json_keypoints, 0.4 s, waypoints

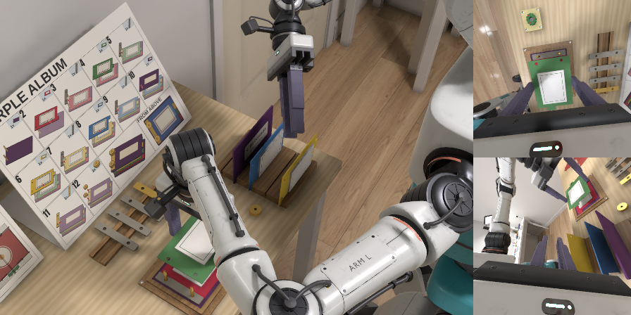R 361 146 1002, -57 70 -43, 48 -14 -87, 24. L 392 397 899, -1 0 -100, 100 5 -1, 99. Base. Camera -36 867 1915, 37 -51 -77, -80 -59 0
{"right": {"points": [428.7, 61.5, 1053.6, 349.9, 148.9, 1021.3, 371.1, 142.7, 983.1]}, "left": {"points": [393.6, 397.6, 1019.3, 451.9, 400.2, 898.6, 332.9, 393.7, 899.9]}, "base": [0.0, 0.0, 0.000]}

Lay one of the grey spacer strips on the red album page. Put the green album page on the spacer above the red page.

{"right": {"points": [403.4, 52.7, 1063.6, 328.7, 130.8, 1006.9, 358.9, 124.2, 975.3]}, "left": {"points": [393.0, 397.4, 1010.4, 447.6, 400.1, 890.0, 336.7, 394.2, 890.9]}, "base": [-0.1, 0.0, 0.000]}
